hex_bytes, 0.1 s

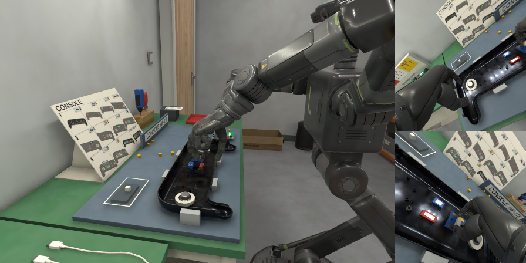R 5 389 855, 0 100 2, -99 -1 17, 16, tips 16 26 124, 16 67 125, 6 45 65, -10 40 58, -22 40 53. L 29 262 574, 0 100 0, 98 0 -20, 25, tips 15 -19 125, 15 -74 126, 7 -44 74, -10 -40 66, -21 -39 60. Base. Camera 428, 0 32 95, 100 -1 0

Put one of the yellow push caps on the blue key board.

7FE8087B5800800800D927F28018007F37EC8008007FC8108008008008057F680D800800800800800800BE0800800800800800800800800800800800800800800800800800800
